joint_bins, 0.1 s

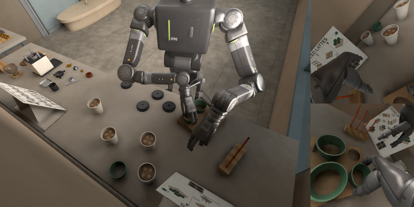R joints 54 9 -91 106 20 -79 69, 342 115 68, 0 0 -100, 86 50 0, 86, tips 15 -4 124, 24 97 125, 7 97 126, -9 41 64, -22 39 58. L joints 37 31 -30 100 43 -78 5, 519 173 150, 0 0 -100, -87 49 0, 96, tips 15 9 124, 24 -103 125, 6 -103 126, -10 -41 66, -21 -39 59. Torso joints 387. Base. Camera 880 139 847, -58 -24 -78, -29 95 -9

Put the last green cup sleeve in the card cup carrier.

128 128 129 129 129 127 128 234 128 128 128 128 128 128 128 128 128 128 128 128 128 128 128 128 128 128 128 128 128 128 255 128 128 128 128 128 128 128 128 128 128 128 128 128 128 128 128 128 128 128
